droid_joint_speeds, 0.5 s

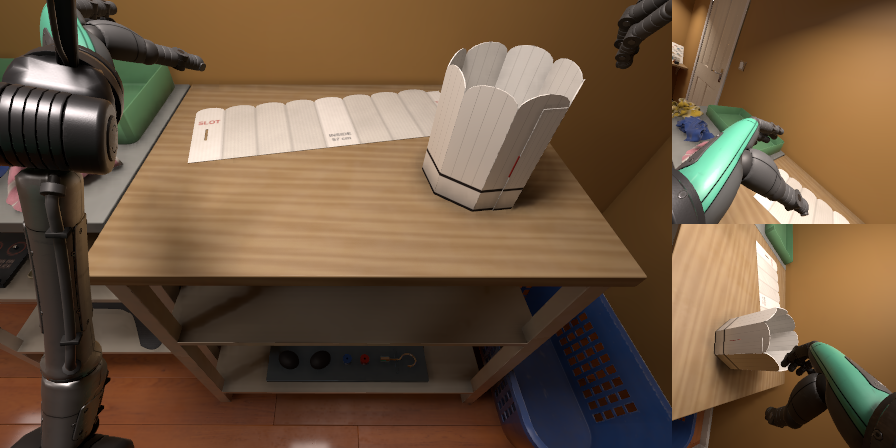R joints 65 73 -20 109 80 -80 -34, 545 -362 1063, 41 -34 -85, 62 78 -1, 65, tips 15 7 124, 21 86 126, 4 87 125, -12 87 122, -28 92 108. L joints 32 8 -10 135 -23 -75 83, 581 208 1075, 89 -30 -34, -40 -86 -30, 96, tips 15 12 123, 21 -106 124, 4 -106 125, -13 -107 122, -28 -104 102. Torso joints 174. Base. Head 0 36. Camera 180 0 1214, 66 0 -75, 0 -100 0

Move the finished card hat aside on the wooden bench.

[0.08, -0.23, -0.16, -0.04, -0.23, 0.00, 0.08, 0.65, 0.000, 0.024, 0.000, 0.000, -0.023, 0.000, 0.000, -0.023, 0.000, 0.000, -0.022, 0.000, 0.001, -0.030, 0.001, 0.08, 0.28, -0.35, -0.51, -0.12, 0.49, -0.05, 0.00, 0.000, 0.000, 0.000, 0.000, 0.000, 0.000, 0.000, 0.000, 0.000, 0.000, 0.000, 0.000, 0.000, 0.000, 0.000, 0.001, 0.000, 0.000, 0.000, 0.00, 0.00]
